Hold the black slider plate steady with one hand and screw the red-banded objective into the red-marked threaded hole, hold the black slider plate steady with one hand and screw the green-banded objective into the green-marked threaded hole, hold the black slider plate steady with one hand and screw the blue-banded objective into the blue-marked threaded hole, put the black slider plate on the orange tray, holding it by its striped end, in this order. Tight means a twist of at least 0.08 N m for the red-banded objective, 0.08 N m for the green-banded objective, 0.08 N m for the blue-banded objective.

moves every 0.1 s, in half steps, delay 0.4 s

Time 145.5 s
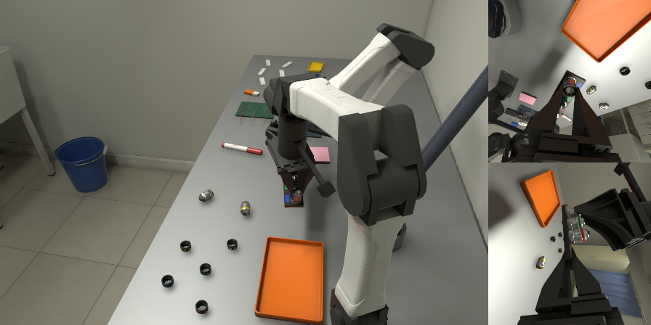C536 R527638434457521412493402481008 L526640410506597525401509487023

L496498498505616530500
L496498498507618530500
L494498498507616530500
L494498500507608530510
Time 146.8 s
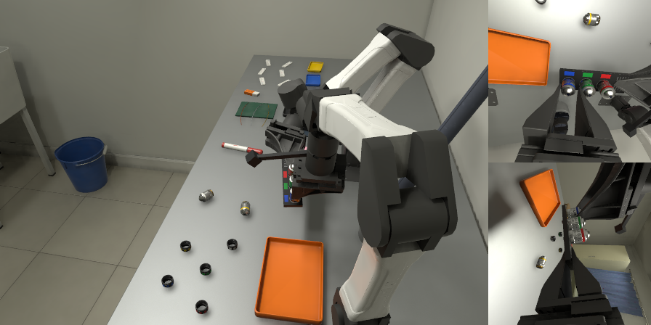C536 R527638434456521412492402481007 L525640411506597524517476596031

L496480496498466490500
L498482496497434482500
L500492498495406476500
L500500496491388470500
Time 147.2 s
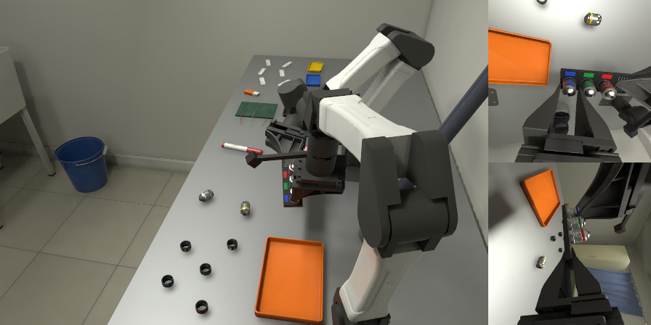C536 R527638434456521412492402481007 L525641410506597523516476596031

L502500496491382470500
L500500496491382470500
L502498496493384470500
L502498498491382470500
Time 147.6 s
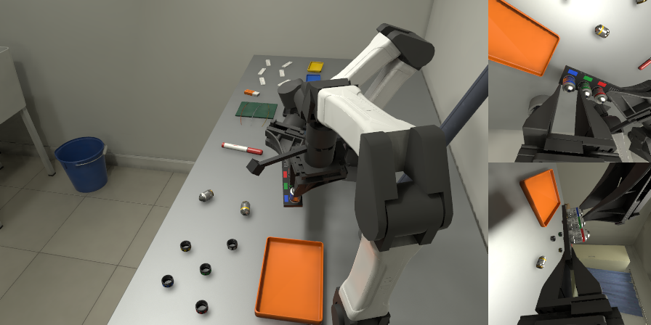C536 R527638434457521412492402481007 L525638409507597524475478594031

L502498498491382470500
L502498500491382470500
L504498500491384470500
L504496502493384470500
